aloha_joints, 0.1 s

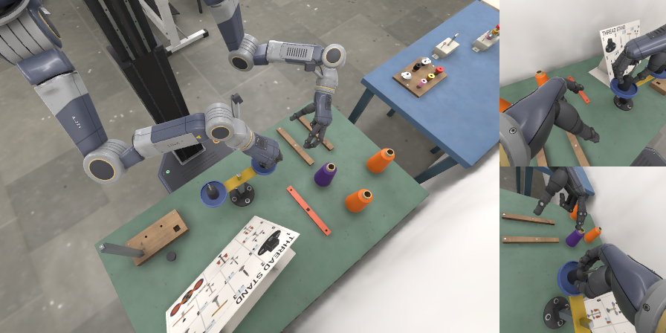R joints 4 41 -65 84 28 -66 17, 459 116 210, -1 0 -100, 68 73 -1, 24, tips 14 27 124, 24 66 125, 6 67 125, -9 40 59, -21 40 53. L joints 53 21 -21 81 58 -93 -28, 454 274 203, -16 -59 -79, -96 27 0, 96, tips 15 11 124, 24 -103 125, 6 -104 125, -10 -40 66, -22 -39 60. Torso joints 691. Base. Camera 699 -112 900, -33 23 -92, 61 79 -1
[0.921, 0.366, -0.366, 1.410, 1.019, -1.629, -0.482, 1.00, 0.015, 0.011, 0.124, 0.024, -0.103, 0.125, 0.006, -0.104, 0.125, -0.010, -0.040, 0.066, -0.022, -0.039, 0.060, 0.071, 0.721, -1.130, 1.472, 0.483, -1.160, 0.290, 0.25, 0.014, 0.027, 0.124, 0.024, 0.066, 0.125, 0.006, 0.067, 0.125, -0.009, 0.040, 0.059, -0.021, 0.040, 0.053, 0.691, 0.000, 0.000, 0.000]

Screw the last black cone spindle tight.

[0.920, 0.367, -0.366, 1.409, 1.019, -1.629, -0.481, 1.00, 0.015, 0.010, 0.124, 0.024, -0.105, 0.125, 0.006, -0.105, 0.125, -0.010, -0.040, 0.066, -0.021, -0.039, 0.060, -0.081, 0.697, -1.087, 1.474, 0.148, -1.363, 0.832, 0.10, 0.017, 0.039, 0.121, 0.023, 0.060, 0.124, 0.006, 0.061, 0.123, -0.009, 0.041, 0.057, -0.021, 0.041, 0.051, 0.691, 0.000, 0.000, 0.000]
